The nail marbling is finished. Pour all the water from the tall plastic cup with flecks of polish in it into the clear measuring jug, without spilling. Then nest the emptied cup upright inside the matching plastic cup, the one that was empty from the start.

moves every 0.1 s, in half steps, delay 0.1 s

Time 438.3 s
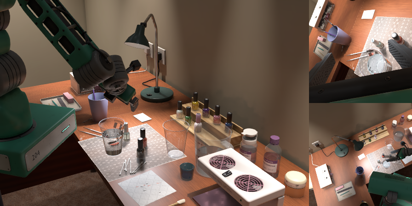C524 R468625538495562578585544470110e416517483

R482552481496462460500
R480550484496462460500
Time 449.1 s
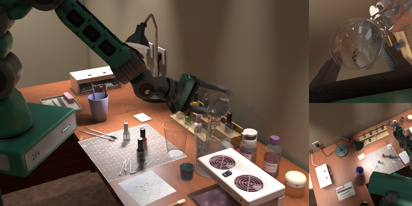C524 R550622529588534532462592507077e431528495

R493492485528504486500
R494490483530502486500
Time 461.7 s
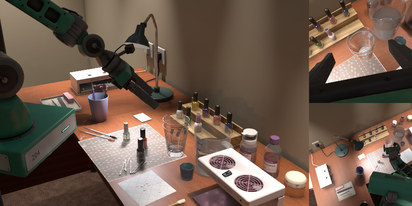C524 R498623535570571511515500401110e391514491

hold
hold
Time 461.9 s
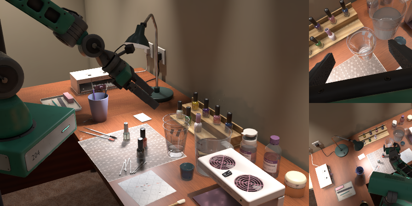C524 R498623535570571511515500401110e391514491

hold
hold
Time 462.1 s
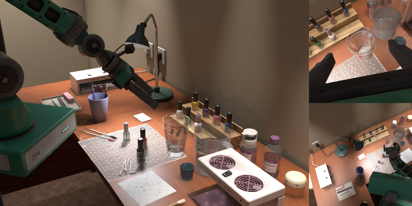C524 R498623535570571511515500401110e391514491

done
